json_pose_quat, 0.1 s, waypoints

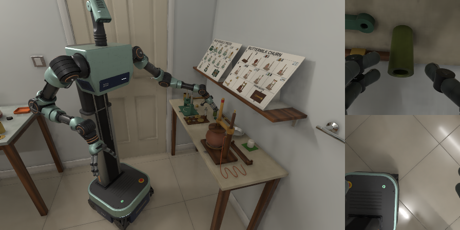R 241 -249 50, 37 3 -93, 9 -100 0, 126, tips 0 -75 146, 12 74 147, -12 74 147. L 541 712 74, 42 41 -81, -71 71 -1, 53, tips 0 36 145, 12 -34 146, -12 -35 146. Base. Camera 901 -681 758, -43 76 -48, 86 50 3
{"right": {"position": [0.241, -0.249, 0.050], "rotation": [0.009, -0.981, -0.043, -0.190], "gripper": 0.126, "thumb": [0.000, -0.075, 0.146], "index": [0.012, 0.074, 0.147], "middle": [-0.012, 0.074, 0.147]}, "left": {"position": [0.541, 0.712, 0.074], "rotation": [0.288, -0.364, 0.878, 0.115], "gripper": 0.053, "thumb": [0.000, 0.036, 0.145], "index": [0.012, -0.034, 0.146], "middle": [-0.012, -0.035, 0.146]}, "base": [0.000, 0.000, 0.000]}

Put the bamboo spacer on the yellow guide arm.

{"right": {"position": [0.241, -0.250, 0.050], "rotation": [0.010, -0.980, -0.046, -0.194]}, "left": {"position": [0.544, 0.714, 0.066], "rotation": [0.287, -0.360, 0.880, 0.116], "gripper": 0.054}}
